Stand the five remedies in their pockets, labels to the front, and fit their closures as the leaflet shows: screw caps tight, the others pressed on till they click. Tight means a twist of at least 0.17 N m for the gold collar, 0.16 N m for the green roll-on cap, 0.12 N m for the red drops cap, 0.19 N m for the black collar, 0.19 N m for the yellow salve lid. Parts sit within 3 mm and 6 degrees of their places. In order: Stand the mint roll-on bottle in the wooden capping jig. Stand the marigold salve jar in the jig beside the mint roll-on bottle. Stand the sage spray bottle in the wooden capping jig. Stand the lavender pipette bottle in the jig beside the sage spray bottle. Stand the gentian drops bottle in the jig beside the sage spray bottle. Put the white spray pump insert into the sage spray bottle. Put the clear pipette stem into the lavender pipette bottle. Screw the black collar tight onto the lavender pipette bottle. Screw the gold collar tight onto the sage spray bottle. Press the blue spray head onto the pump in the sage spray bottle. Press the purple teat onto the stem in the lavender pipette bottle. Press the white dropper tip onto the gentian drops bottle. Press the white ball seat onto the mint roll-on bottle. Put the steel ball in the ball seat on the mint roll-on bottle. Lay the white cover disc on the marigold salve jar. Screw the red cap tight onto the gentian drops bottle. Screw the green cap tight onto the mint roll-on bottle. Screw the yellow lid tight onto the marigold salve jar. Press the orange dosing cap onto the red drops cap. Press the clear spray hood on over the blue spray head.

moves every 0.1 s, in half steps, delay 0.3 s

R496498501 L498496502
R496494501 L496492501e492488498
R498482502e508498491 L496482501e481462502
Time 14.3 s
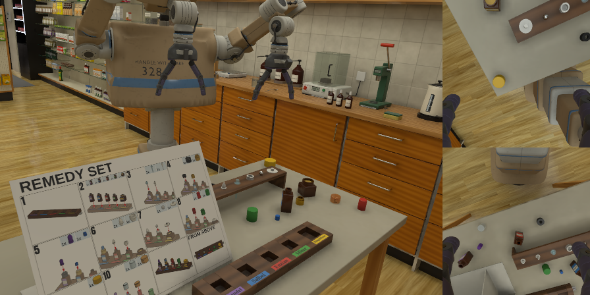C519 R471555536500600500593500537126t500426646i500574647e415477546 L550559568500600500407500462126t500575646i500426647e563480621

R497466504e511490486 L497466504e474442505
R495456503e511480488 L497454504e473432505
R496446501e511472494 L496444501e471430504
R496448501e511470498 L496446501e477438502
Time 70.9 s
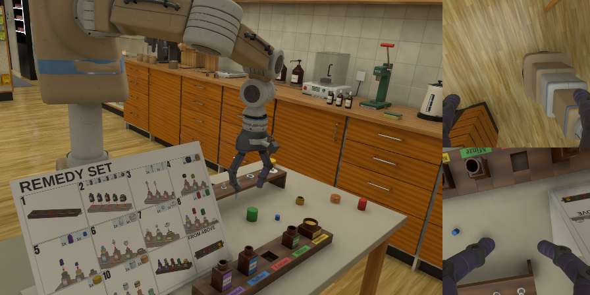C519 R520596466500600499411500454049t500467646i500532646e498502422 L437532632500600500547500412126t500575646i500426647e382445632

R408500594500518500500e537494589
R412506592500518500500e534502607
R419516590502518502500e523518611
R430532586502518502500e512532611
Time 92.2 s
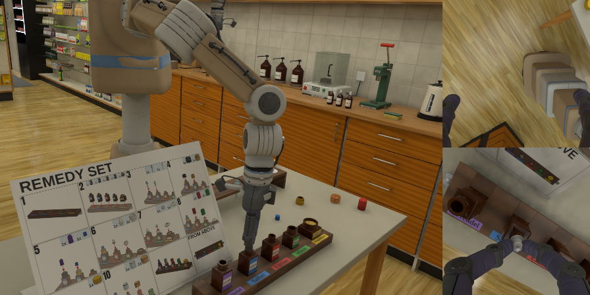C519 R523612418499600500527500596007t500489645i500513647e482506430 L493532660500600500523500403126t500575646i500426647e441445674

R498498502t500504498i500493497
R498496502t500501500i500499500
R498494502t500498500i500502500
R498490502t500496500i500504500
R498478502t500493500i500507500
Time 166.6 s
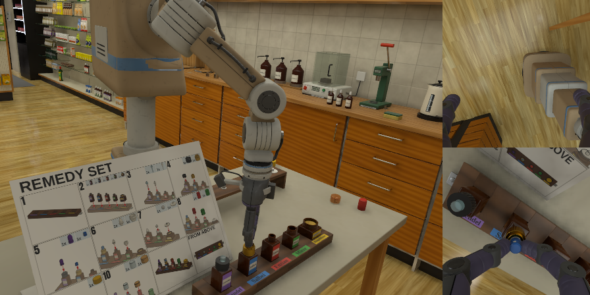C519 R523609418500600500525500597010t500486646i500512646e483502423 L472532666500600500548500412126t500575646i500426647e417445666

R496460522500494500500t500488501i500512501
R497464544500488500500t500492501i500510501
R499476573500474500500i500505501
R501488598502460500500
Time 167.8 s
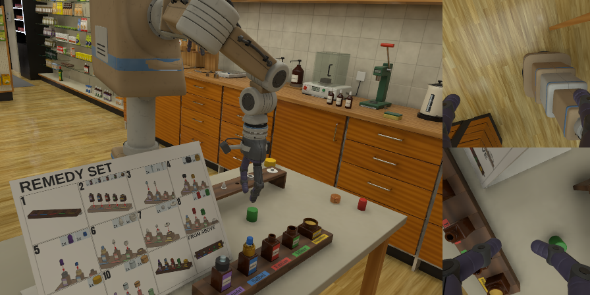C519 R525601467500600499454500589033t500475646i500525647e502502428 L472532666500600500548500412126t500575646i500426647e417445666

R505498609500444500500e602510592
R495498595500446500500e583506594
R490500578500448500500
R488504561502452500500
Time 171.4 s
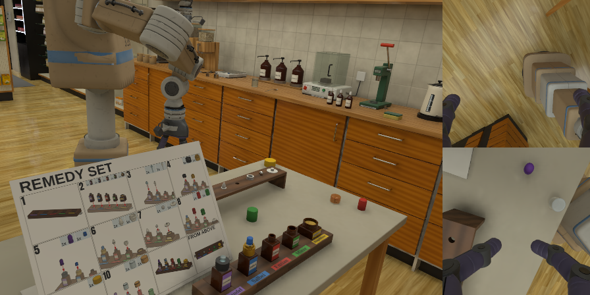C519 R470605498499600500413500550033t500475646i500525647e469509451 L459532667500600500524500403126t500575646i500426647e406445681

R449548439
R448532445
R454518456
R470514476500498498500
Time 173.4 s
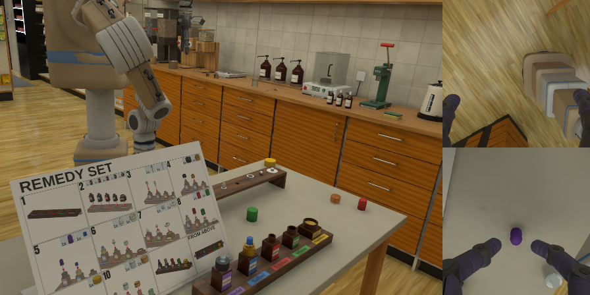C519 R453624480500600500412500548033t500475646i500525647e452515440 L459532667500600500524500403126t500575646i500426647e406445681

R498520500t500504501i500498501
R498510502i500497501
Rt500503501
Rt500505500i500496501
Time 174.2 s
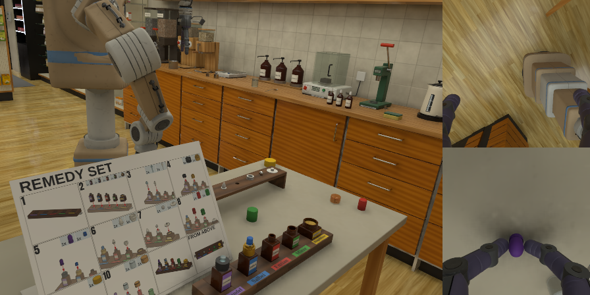C519 R454632481500600500412500548014t500485646i500516647e455519442 L459532667500600500524500403126t500575646i500426647e406445681

R498482500t500512494i500481491
R500468502502498500500t500513494i500481491
R505450507500490500500t500513494i500480491
R512432513500480500500e505466495
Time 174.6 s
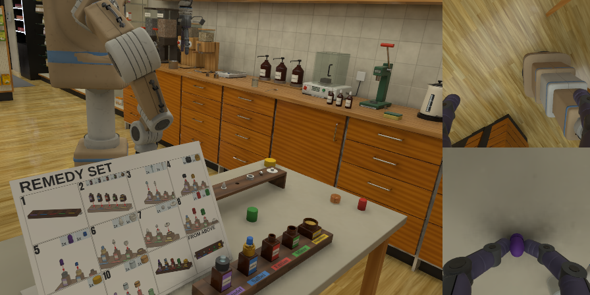C519 R454631480500600500412500548011t500487646i500514647e454518442 L459532667500600500524500403126t500575646i500426647e406445681

R527420526500476500500
R542418537500474500500i500482492
R550430545498472500500
R549446553498470502500
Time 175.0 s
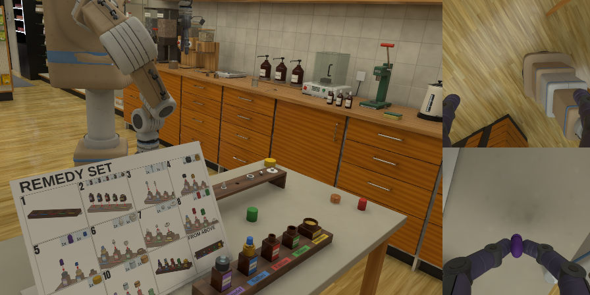C519 R456619482500600501408500539007t500488645i500512646e454512440 L459532667500600500524500403126t500575646i500426647e406445681

R538468553498472502500
R529480547498472500500
R519490537500478500500
R511494525500484500500
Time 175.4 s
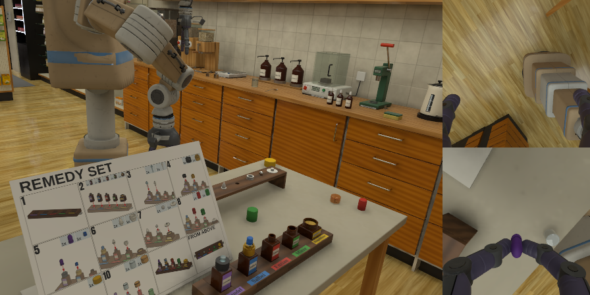C519 R467605494500600500401500516007t500488645i500512646e465509448 L459532667500600500524500403126t500575646i500426647e406445681

R504496511
R499498504500498500500
hold
hold
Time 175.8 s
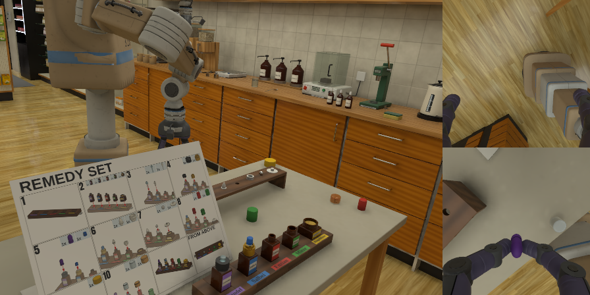C519 R471604499500600500400500504007t500488645i500512646e470509453 L459532667500600500524500403126t500575646i500426647e406445681

hold
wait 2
R496498497
hold
hold
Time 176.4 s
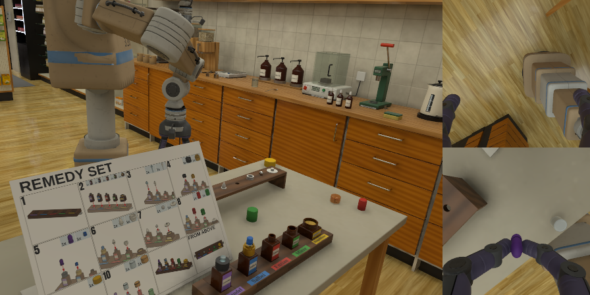C519 R471604500499600500400499504007t500488645i500512646e470509453 L459532667500600500524500403126t500575646i500426647e406445681

R498496500
hold
B501497505
B506488518
B512475536
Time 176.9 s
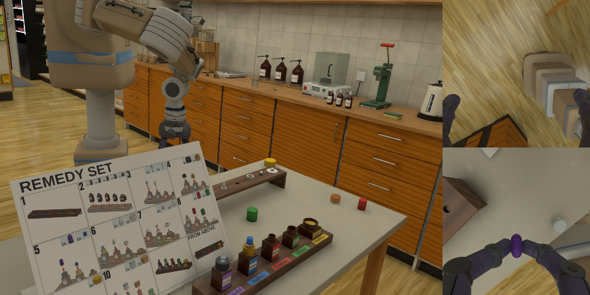C519 R471604499499600500400499504007t500488645i500512646e470509453 L459532667500600500524500403126t500575646i500426647e406445681

B517465551
B520461557
B521460559
B517466550
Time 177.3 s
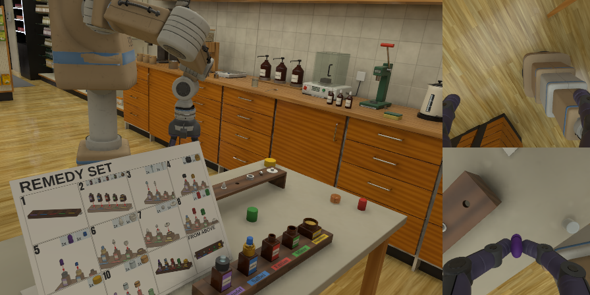C519 R483604499500600500400500494007t500488645i500512646e487509452 L456532665500600500533500406126t500575646i500426647e403445673

B513475538
B507487519
hold
hold
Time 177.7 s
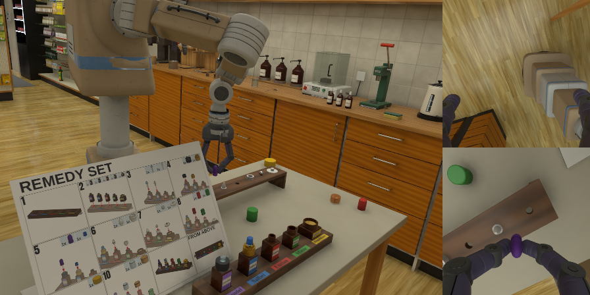C519 R505605500499600500402499479007t500488645i500512646e515509456 L453532660500600500547500412126t500575646i500426647e397445661

hold
hold
hold
hold
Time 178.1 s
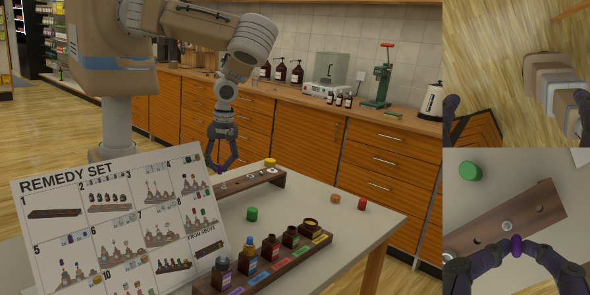C519 R505604501500600500402500478007t500488645i500512646e517509456 L451532661500600500548500412126t500575646i500426647e397445660

hold
hold
R502486490500504500500
R509478473500510500500
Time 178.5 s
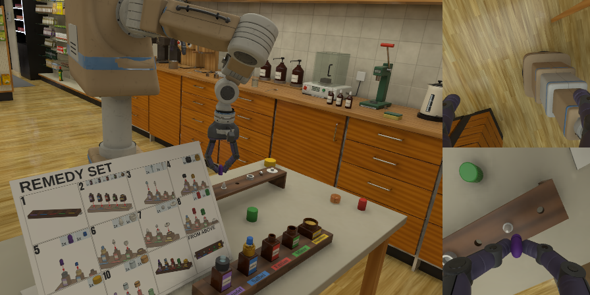C519 R506604501499600500402499478007t500488645i500512646e517509456 L452532660500600500548500412126t500575646i500426647e397445660

R513480446500520500500
R516486420500530500500
R525492397500534500500
R536496385500536500500
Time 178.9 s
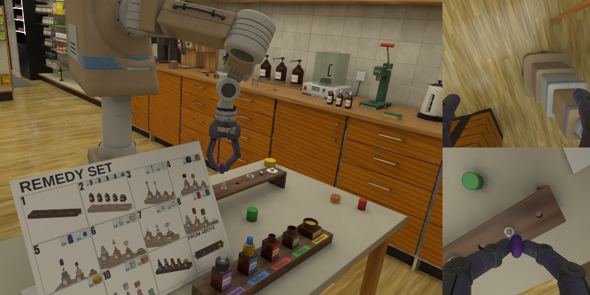C519 R508601493499600500401499490007t500488645i500512646e512506448 L452532661500600500548500412126t500575646i500426647e397445660

R552498384498538498500
R563498392498538498500
R551498390498538500500
R530498382498538500500
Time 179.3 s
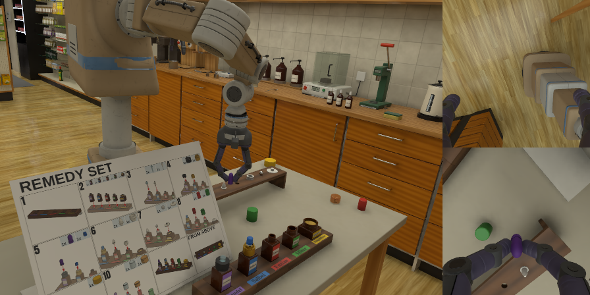C519 R516601471499600500401499514007t500488645i500512646e496503430 L452532660500600500548500412126t500575646i500426647e397445660

R496496379498538498500
R468496373498540498500e424496464 Le504500499
R454496376498538498500
R452498384498536498500
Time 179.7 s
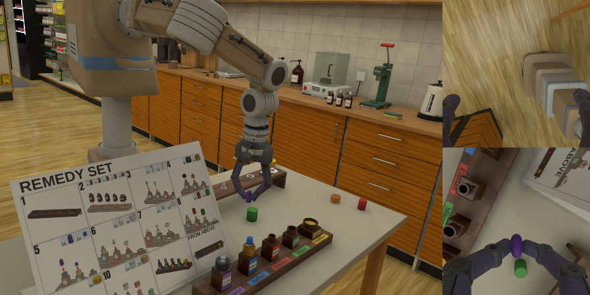C519 R523601446499600500409499542007t500488645i500512646e484501423 L452532660500600500547500412126t500575646i500426647e397445660

R454498387498538500500
R459498400498538500500
R465504420498530500500e475506495
R472510437498524500500
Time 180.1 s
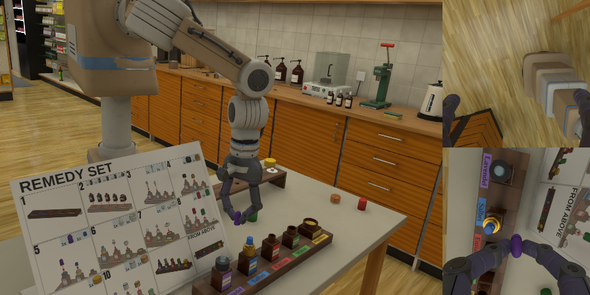C519 R513601419500600500425500566007t500488645i500512646e469500418 L452532660500600500548500412126t500575646i500426647e397445660

R481516462500514500500
R489518482500506500500
R497510493
hold
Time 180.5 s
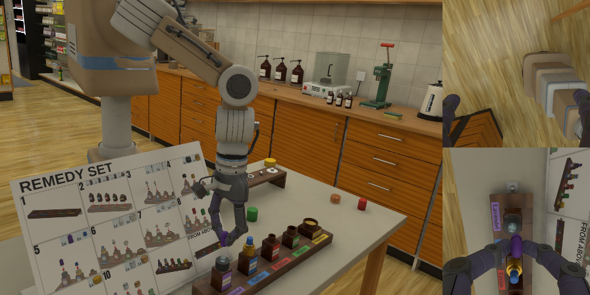C519 R508604405499600500438499579008t500488645i500512646e466501417 L452532660500600500548500412126t500575646i500426647e398445661

hold
hold
hold
hold
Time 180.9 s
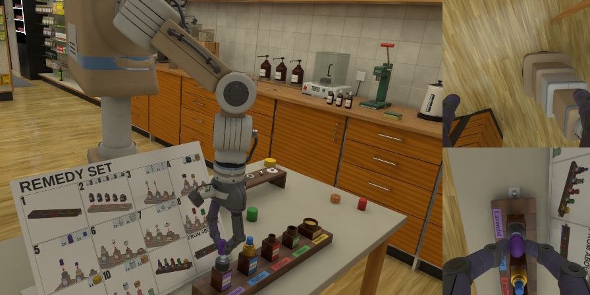C519 R508605404500600500439500579009t500487646i500513646e467501417 L452532660500600500548500412126t500575646i500426647e398445661

R497496504
hold
R498496502
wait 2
R500502502t500516493i500476489
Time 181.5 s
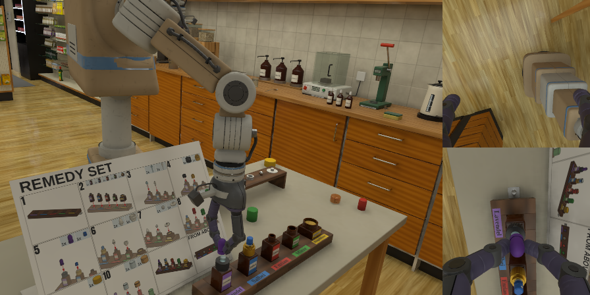C519 R508605404500600500439500579010t500487646i500514646e467501417 L452532660500600500548500412126t500575646i500426647e398445661

R502506500t500524487i500466480
R500508500t500526486i500463478
R498510502
R498508502i500463477
R496508501
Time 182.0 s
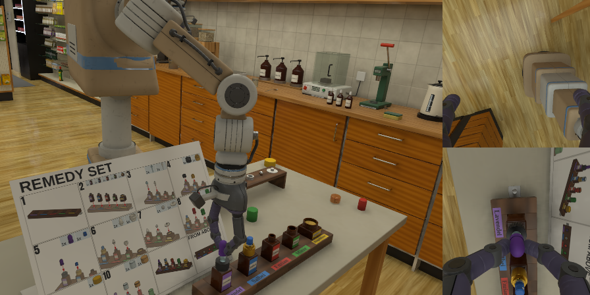C519 R508607404499600500439500579009t500488645i500513646e468502418 L452532660500600500548500412126t500575646i500426647e398445661

R496512499
R496514499
R496516501
R496520499
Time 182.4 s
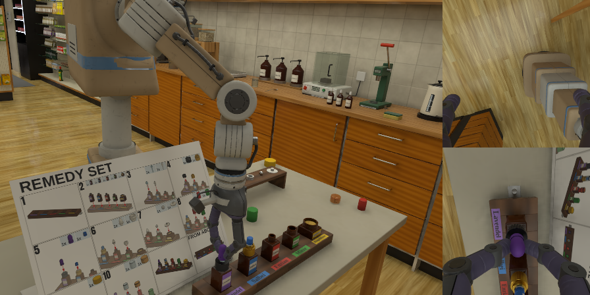C519 R508610404500600500439500579009t500488645i500513646e470503418 L452532660500600500548500412126t500575646i500426647e398445661

R494520499
R494522499
hold
hold
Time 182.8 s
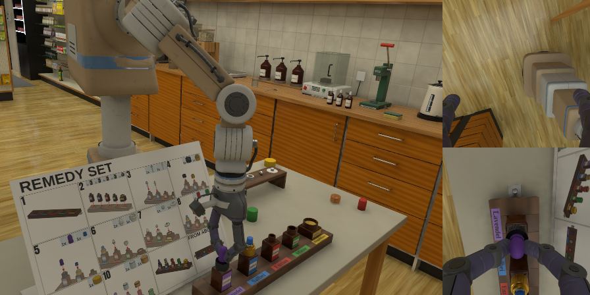C519 R509610405500600500439500579008t500488645i500513645e471503419 L452533661500600500548500412126t500575646i500426647e398445660

R494508499
R494496499
R494490499
R496484499
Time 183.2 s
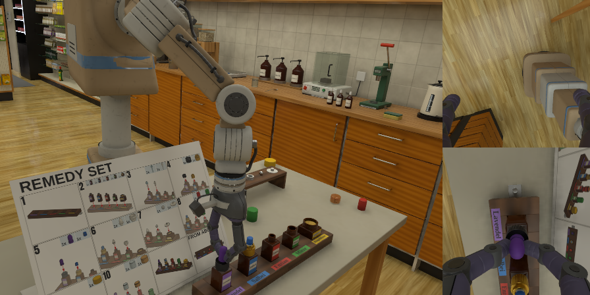C519 R509610405500600500439500579008t500488645i500513645e471503419 L452533661500600500548500412126t500575646i500426647e398445660

R496484501
R497486504t500523488i500466481
Rt500517492i500474488
Rt500512495i500482493
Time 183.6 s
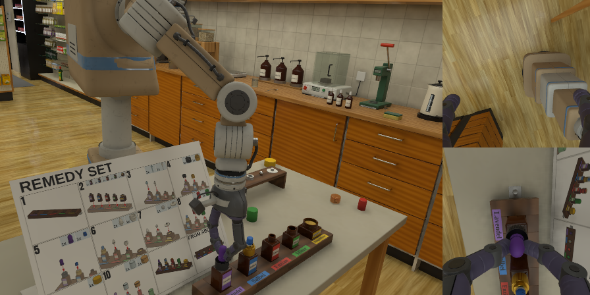C519 R508608404500600500439500579009t500488645i500513645e469502418 L452532660500600500547500412126t500575646i500426647e398445660

hold
Ri500481492
hold
R496498501
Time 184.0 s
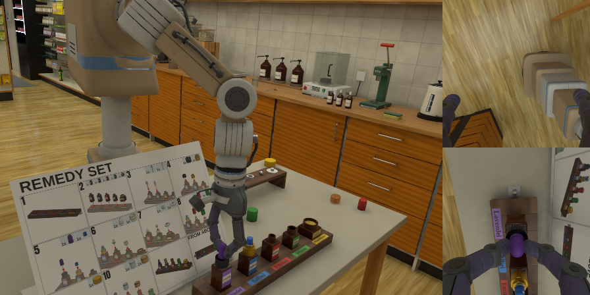C519 R508608404500600500439500579010t500487646i500514646e469502418 L452532660500600500548500412126t500575646i500426647e398445660

R496502501
R498506502
R498506502
R498504500t500510496i500485494
R498498500t500503499i500495499
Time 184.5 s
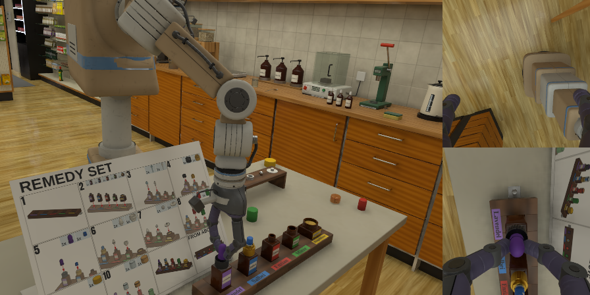C519 R508609404500600500439500579010t500487646i500514646e470502418 L452532660500600500548500412126t500575646i500426647e398445661

R496496501t500499500i500501500
R496494501t500497500i500503500
R496490501t500495500i500505500
R498478502t500492500i500508500
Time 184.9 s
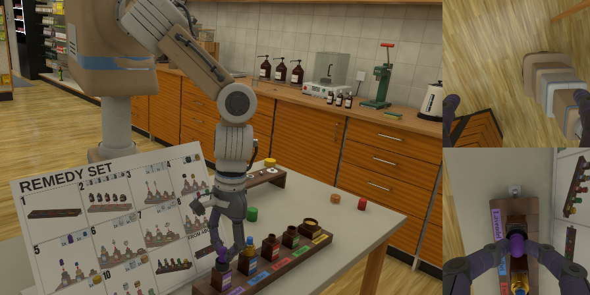C519 R508610404500600500439500579012t500486646i500514646e470502418 L452532660500600500548500412126t500575646i500426647e398445660

R498466502t500494500i500506500
R500454508
R508450520e486494497
R523462546
